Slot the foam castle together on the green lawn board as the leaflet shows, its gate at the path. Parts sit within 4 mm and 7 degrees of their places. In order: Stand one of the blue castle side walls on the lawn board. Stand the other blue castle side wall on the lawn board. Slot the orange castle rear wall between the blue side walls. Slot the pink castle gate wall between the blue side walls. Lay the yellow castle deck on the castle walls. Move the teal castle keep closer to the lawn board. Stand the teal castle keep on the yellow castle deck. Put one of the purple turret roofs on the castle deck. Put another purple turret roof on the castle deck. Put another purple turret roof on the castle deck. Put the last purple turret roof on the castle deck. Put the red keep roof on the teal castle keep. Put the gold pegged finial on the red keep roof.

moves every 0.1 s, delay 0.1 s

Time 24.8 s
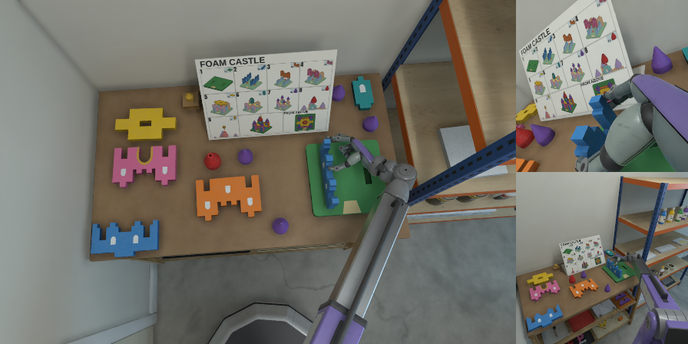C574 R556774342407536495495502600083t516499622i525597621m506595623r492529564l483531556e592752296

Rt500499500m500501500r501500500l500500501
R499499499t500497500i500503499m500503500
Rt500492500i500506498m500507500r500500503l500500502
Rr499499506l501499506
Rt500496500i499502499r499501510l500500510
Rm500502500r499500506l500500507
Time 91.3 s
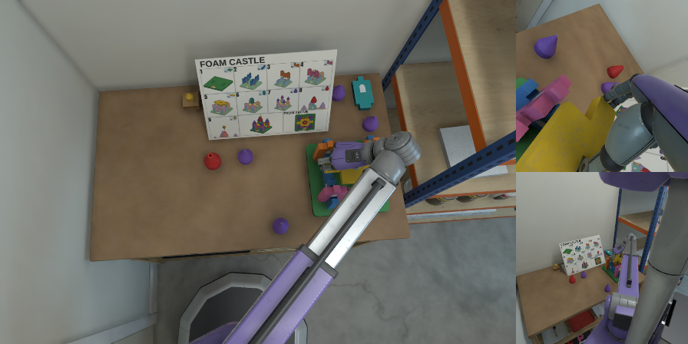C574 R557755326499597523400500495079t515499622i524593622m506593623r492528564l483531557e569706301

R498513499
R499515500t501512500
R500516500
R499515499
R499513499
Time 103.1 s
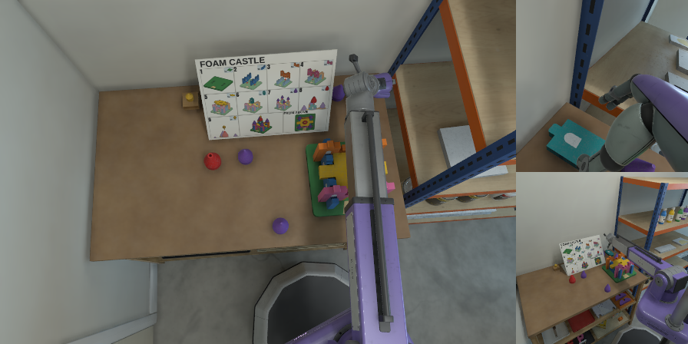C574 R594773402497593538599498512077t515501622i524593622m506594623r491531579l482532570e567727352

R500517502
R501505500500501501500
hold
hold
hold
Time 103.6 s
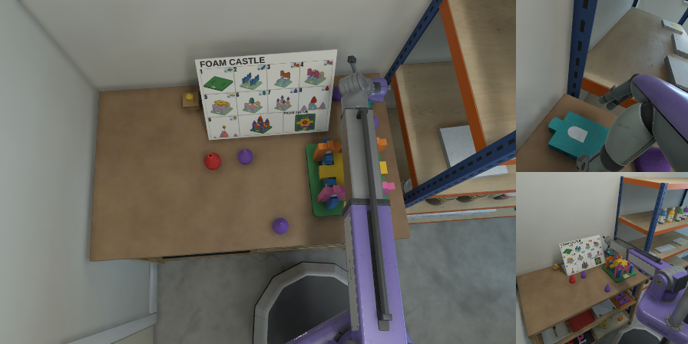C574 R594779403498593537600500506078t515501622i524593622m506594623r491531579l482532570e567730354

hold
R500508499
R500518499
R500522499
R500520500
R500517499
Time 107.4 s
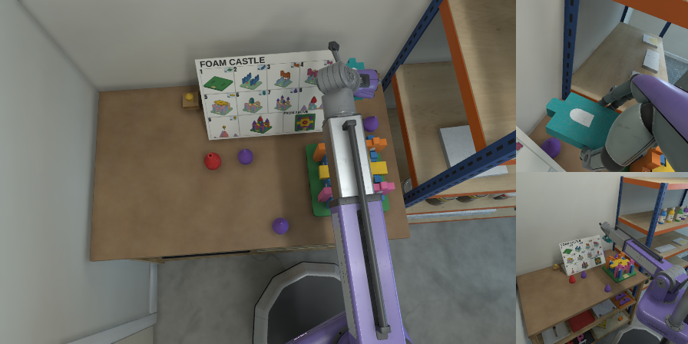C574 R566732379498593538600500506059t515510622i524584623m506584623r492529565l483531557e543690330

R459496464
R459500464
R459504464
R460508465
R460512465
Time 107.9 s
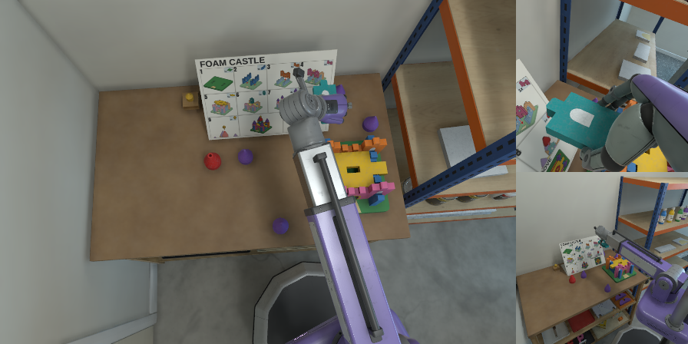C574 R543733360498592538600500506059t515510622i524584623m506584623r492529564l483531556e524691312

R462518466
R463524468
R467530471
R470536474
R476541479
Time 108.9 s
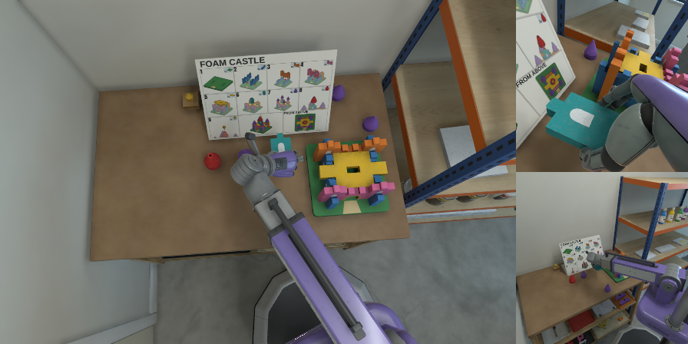C574 R517774338498593538600500506059t515510622i524584623m506584623r492529564l483531556e504725293

R500539498
R500533499
R501526500
R501519500
R501512500
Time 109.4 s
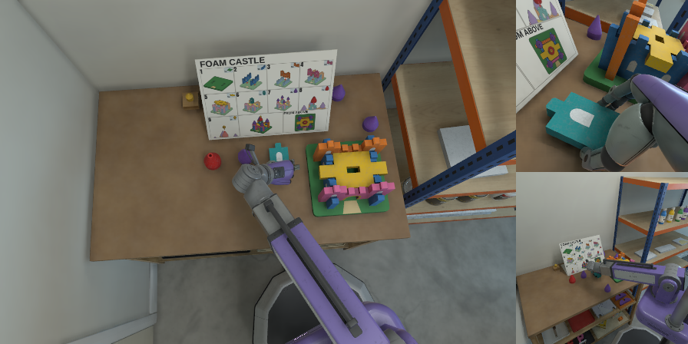C574 R517791338498593538600500506059t515510622i524584623m506584623r492529564l483531556e503739293

R501505499
hold
hold
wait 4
R502500500
hold
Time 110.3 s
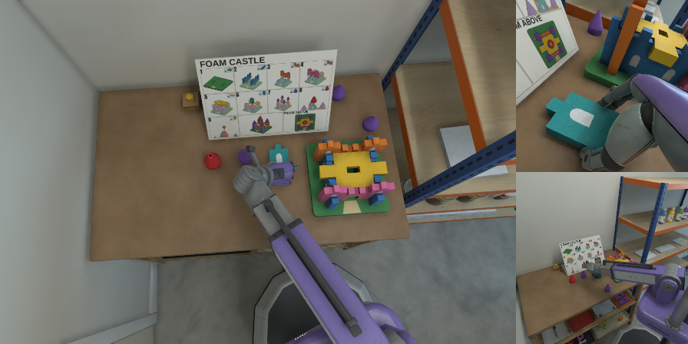C574 R517792338498593537600500506059t515510622i524584623m506584623r492529564l483531556e503740293

R501499500
hold
Rt501510499i500494500m499495499
Rt500503500i500498500m500498500r500500499
Rt500499500i500501500m500501500r500500501
Rr499500500
Rt500499500i500501500m500501500r500500499
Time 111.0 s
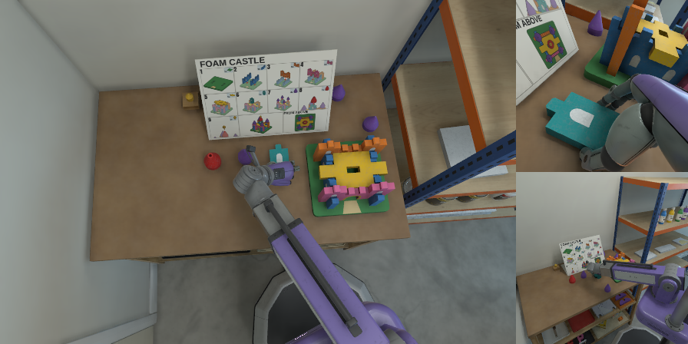C574 R517792338498593537600500506062t515509622i524585623m506586623r492529565l483531557e503740293

Ri500501500m500501500r500500499
Rt500497500i500503500m500503500
Rt500493500i500507500m500506500r500500503l500499503
Ri500507499m500507500r499501505l499500505
Rr499501505l499501510
Rl499501507
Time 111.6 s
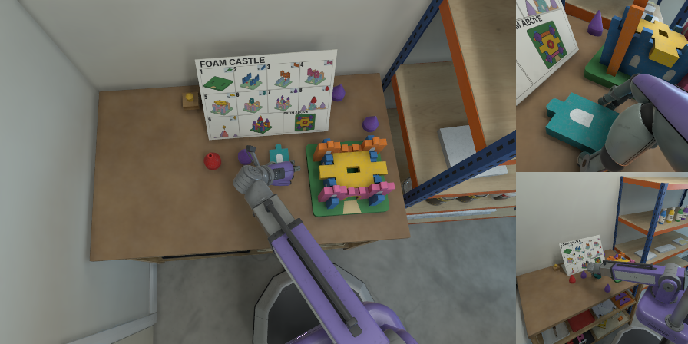C574 R517792338498593537600500506075t515502622i524593622m506592623r492529569l483530560e503740293

Rr500501503
Rr500501503l500501502
Rr500501503l501501502
R501499500r500501503l501501502
Rr500501503l500501502
Rl500501502
Rr500500502l500500502
Rl500500503
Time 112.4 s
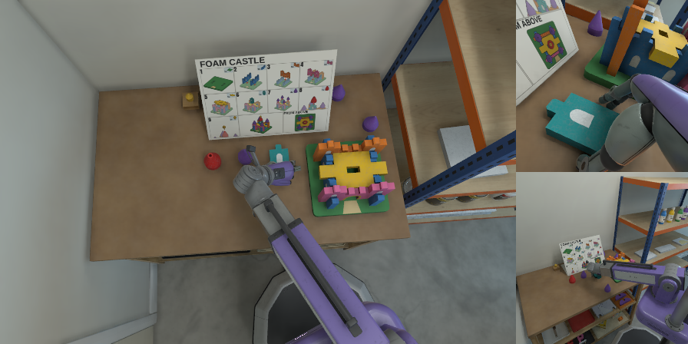C574 R517792338498593537600500506078t515501622i524594622m506593623r492531577l482532568e504740293

R500497500
R500488500
R501478499
R501469499
R502462500
R504454501499500500500
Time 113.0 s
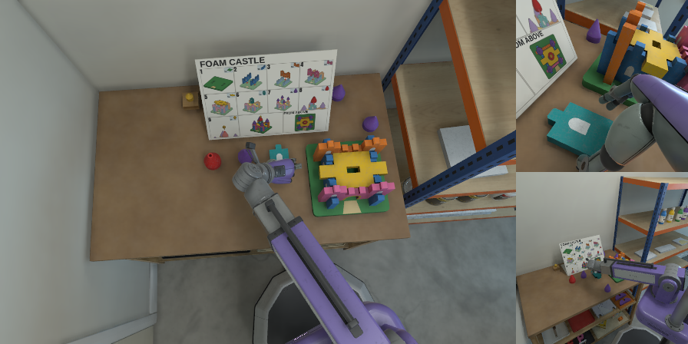C574 R517782338498593537600500506078t515501622i524594622m506593623r492531578l482532570e504729293

R508450500498500500500
R515450500497500499500
R524453500495500499500
R534459500493500499500
R541465499492500499500
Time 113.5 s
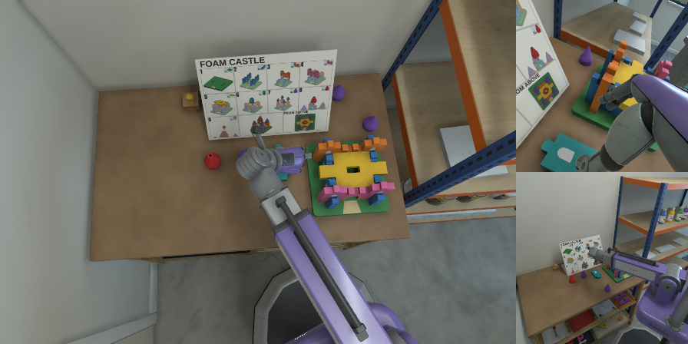C574 R525756337498595531600500506078t515501622i524594622m506593623r492531578l482532570e512707295

R546473499492500499500
R551479499491500499500
R553484499491500499500
R553488499491500499500
R553492498491501498500
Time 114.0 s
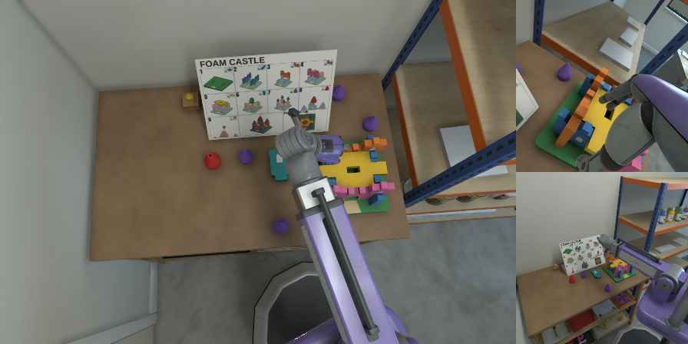C574 R551744336498599515600501507078t515501622i524594622m506593623r492531578l482532570e534697300

R553494498491501498500
R553497499490500498500
R552500499490500498500
R547504499491500498500
R541508499492500499500
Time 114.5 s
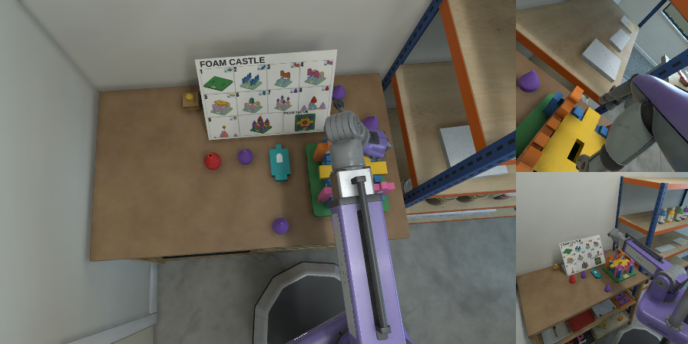C574 R579742334500600496600501506078t515501622i524594622m506594623r492531578l482532570e555695306

R530514499494500499500
R519517499496500499500
R509512499
R502504500499500499500
hold
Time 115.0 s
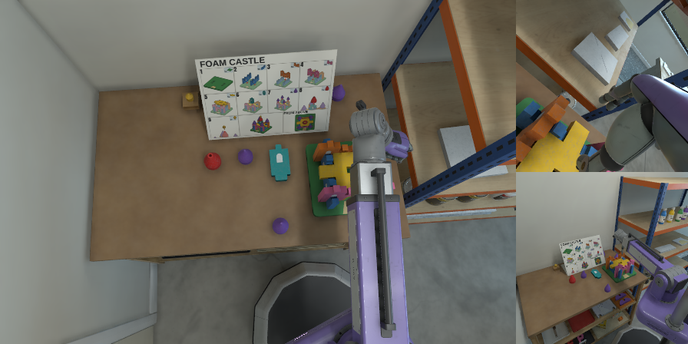C574 R591749333500599488600501506078t515501622i524594622m506594623r492531578l482532570e563700309

hold
hold
hold
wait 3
B501502500
B503508500
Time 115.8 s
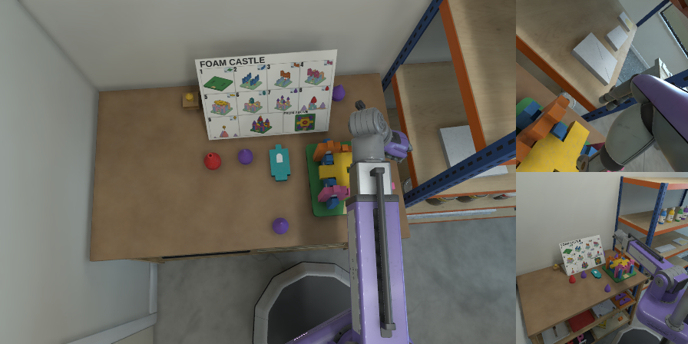C574 R591749333501599487600500506078t515501622i524594622m506594623r492531578l482532570e562700309

R499500500 B506516500
B509525500
B511533501
R498499499 B514541501
B517547500
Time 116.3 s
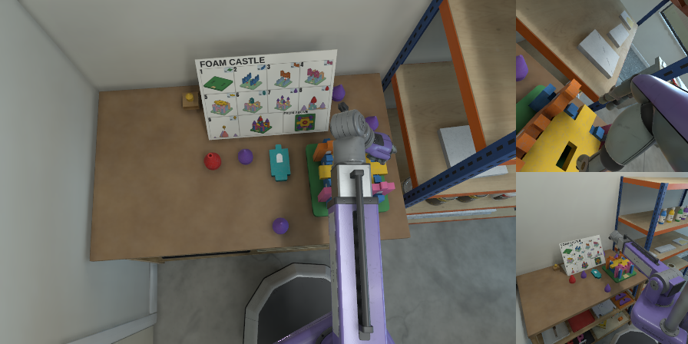C574 R575749332501599487600500507078t515501622i524594622m506594623r492531578l482532570e546700307

B519553500
B520557501
B521561501
B522563501
B523564501
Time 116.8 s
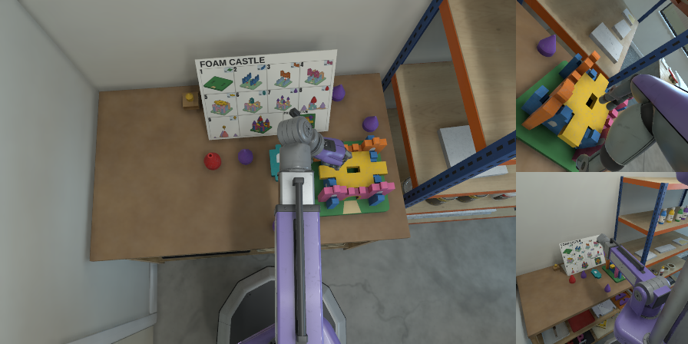C574 R540749328501599487600500507078t515501622i524594622m506594623r492531578l482532570e512700303

B523564500
B522564500
B521561501
B520557501
B519552501
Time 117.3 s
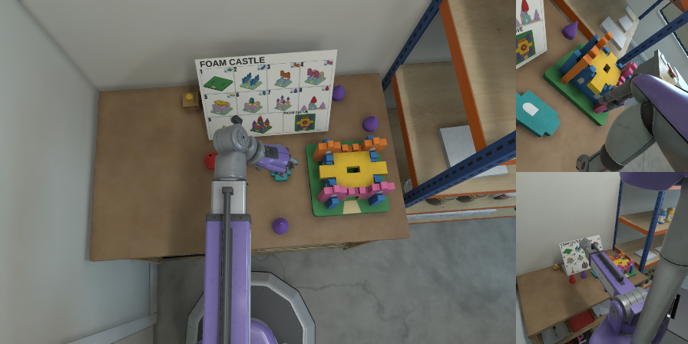C574 R504749324501599487600500507078t515501622i524594622m506594623r492531578l482532570e476700299

B517547500
B514541500
B511533501
B509524501
B506516500
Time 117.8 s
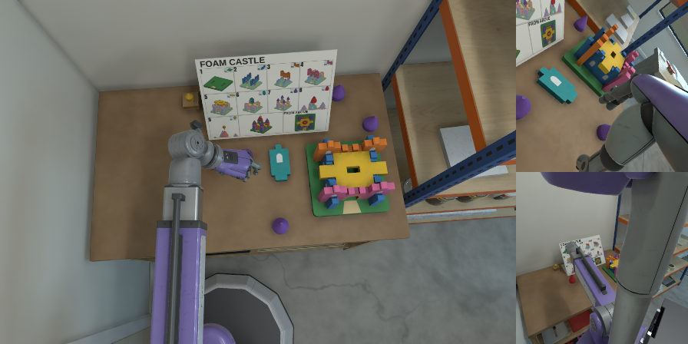C574 R482749321501599487600500507078t515501622i524594622m506594623r492531578l482532570e454701297

B503508500
hold
hold
hold
hold
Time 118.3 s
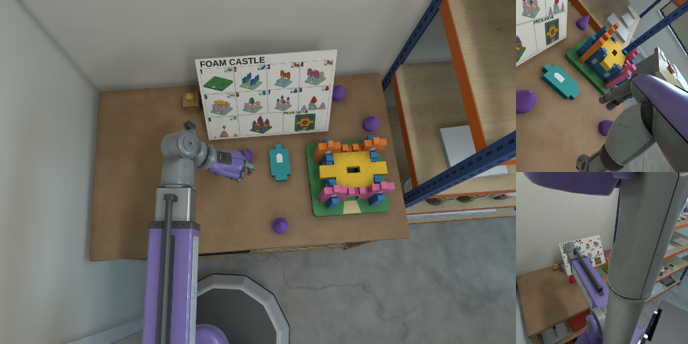C574 R481749321501599487600500507078t515501622i524594622m506594623r492531578l482532570e452700297

R509505506499500500500
R520511514497500500500
R527515520496500500500
R530517523496501499500
R534520524496501499500
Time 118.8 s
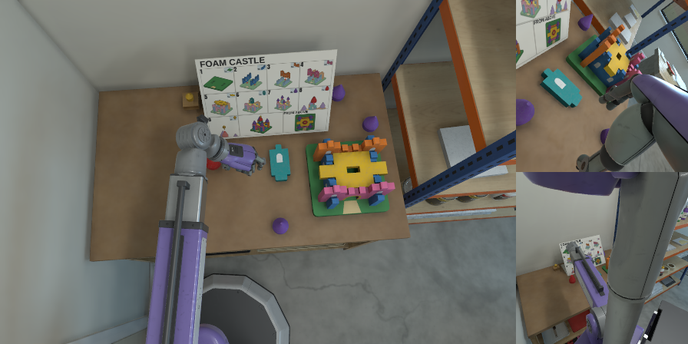C574 R491756329501598482600500507078t515501622i524594622m506594623r492531578l482532570e461706307

R536521526496500499500
R537523526496500499500
R535524526497500499500
R533525524497500499500
R529526521497500499500
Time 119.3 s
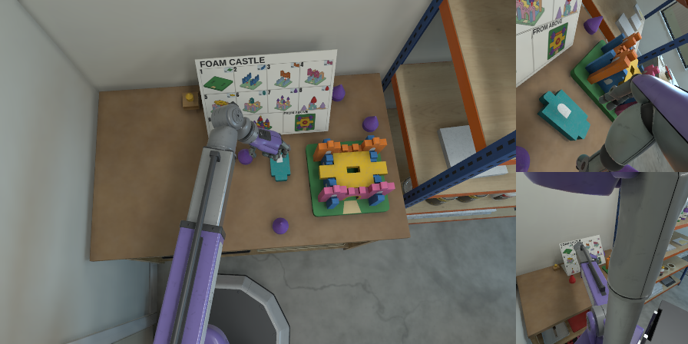C574 R511769343501596474600500506078t515501622i524594622m506594623r492531578l482532570e478717326

R520527514498500499500
R512526508498500500500
R505516503
R501505501
R500500499
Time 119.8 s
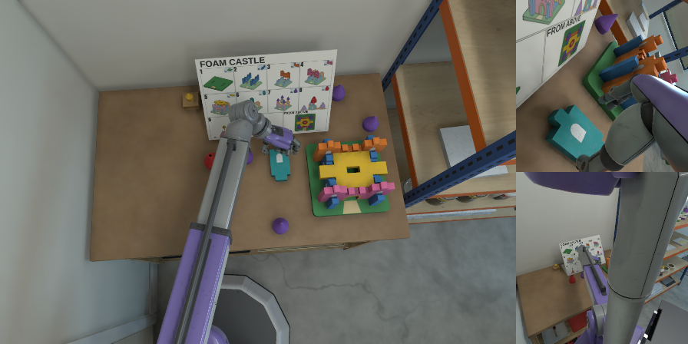C574 R517779347501595470600500506078t515501622i524594622m506594623r492531578l482532570e483727332

hold
hold
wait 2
R499498499
hold
hold
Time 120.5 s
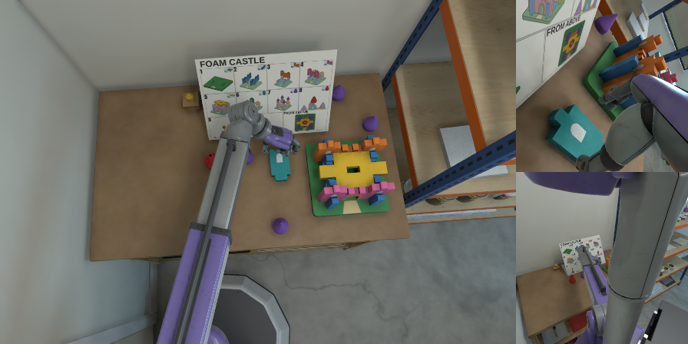C574 R517779347502596471600500506078t515501622i524594622m506594623r492531578l482532570e483727332

hold
R500509499
R500519500
R500522500
R500520500
R500517499
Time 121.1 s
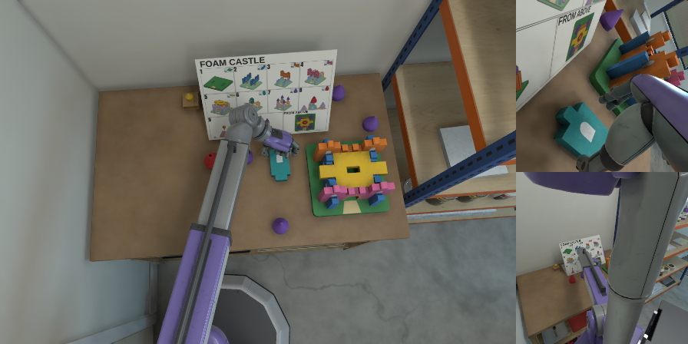C574 R517787347502595470600500506078t515501622i524594622m506594623r492531578l482532570e483734332

R500513499
R500509499
R500505500
R500502500
R500500499
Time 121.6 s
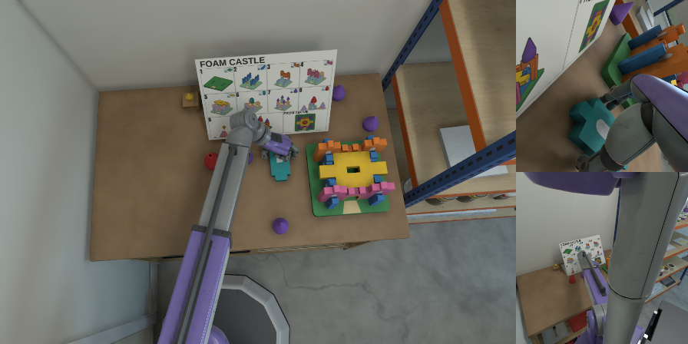C574 R517793347502596470600500506078t515501622i524594622m506594623r492531578l482532570e483739332

hold
hold
Rt500501500i500498501m500499500
Rt500505500i500495501m500495500
Rt500508500i500492501m500492500
Rt500511500i500490501m500489500
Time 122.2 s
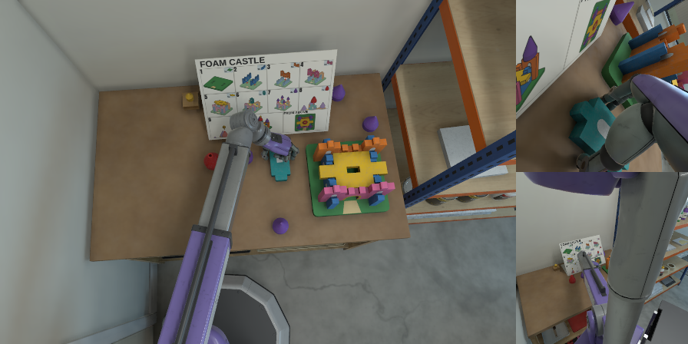C574 R517793347502596471600500506070t515505622i524589623m506589623r492531578l482532570e483739332

Rt500509500i500495500m500495500
Rt500501500i500501500m500495500
Ri499500500m500499500
Rt500505499i499496500m500496499r500499496l501499498
R500497500t500511499i499493500m500494499l502499496
R500489500i500495500r500499496
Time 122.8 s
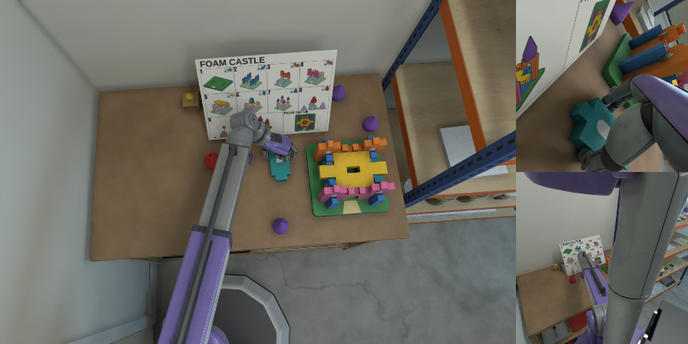C574 R517793347502596471600500506061t515509622i523584623m506584623r492531576l482531568e483738332

R500478499t501514499i500492500m500491499r500499496l502500496
R500469499501500499500r500499496l501500496
R500463499r500499496
R502456498503500500500t501514498r500499496l501499496
R506451496506500501500r500499496l501500496
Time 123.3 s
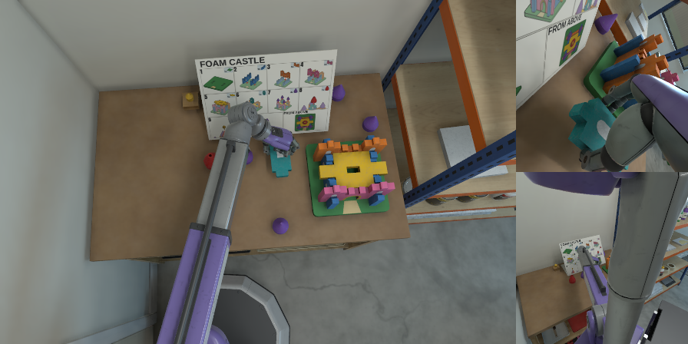C574 R517775347502596473600499506059t516509622i524583623m507583623r492529571l483531562e483723331

R513451493511500501500
R519456492515500501500r500499496l500500497
R523464490517500501500r500500496l500500498
R525472489518500501500
R526479488518500501500
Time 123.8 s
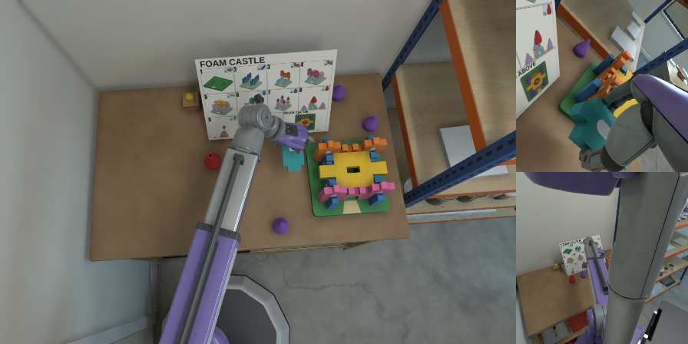C574 R527754343500600500600500506058t516510622i524583623m507583623r492528566l483531557e492704314

R528483488519500501500t500513499r500500497
R528488488519500501500
R528489488519501501500
R528491489518501501500
R528493489519500501500
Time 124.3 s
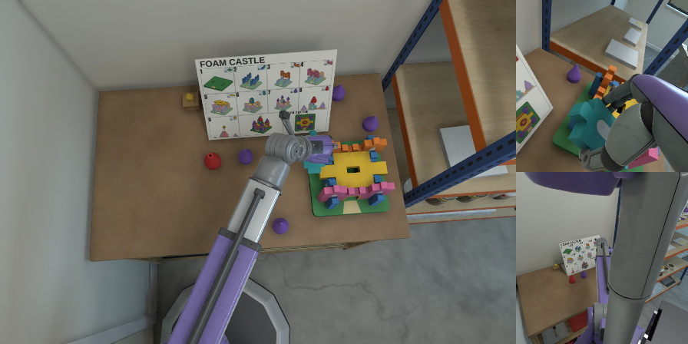C574 R543747338498594534600500506059t516509623i524583623m507583623r492528564l483531557e505702294

R528494488519500501500
R528495488518500501500
R528497489518500501500
R528498489519501501500
R527498489519501501500
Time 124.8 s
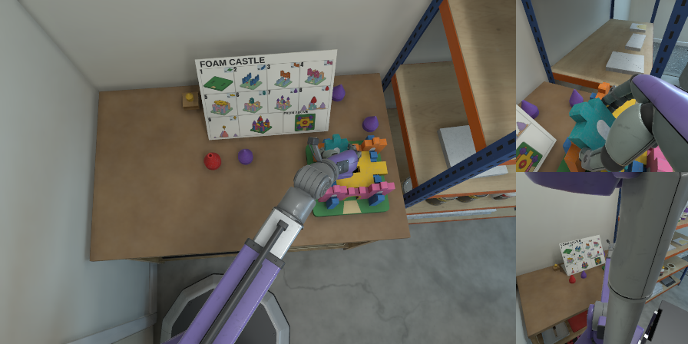C574 R558744334496577564600500506059t516509623i524583623m507583623r492528564l483531557e517708277

R526499489518500501500
R524500490518500501500
R521500491517501501500
R518500493514501501500
R513501495512500500500
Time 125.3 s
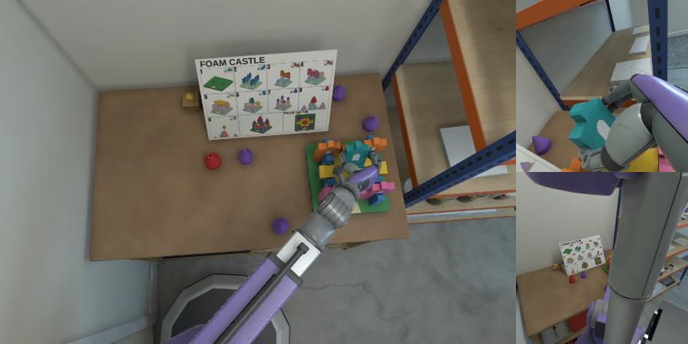C574 R571743329495553585600500505059t516509623i524583623m507583623r492528564l483531557e528717266

R508506497508500500500
R503510498504501500500
R500508499502500500500
R499503500501500500500
hold
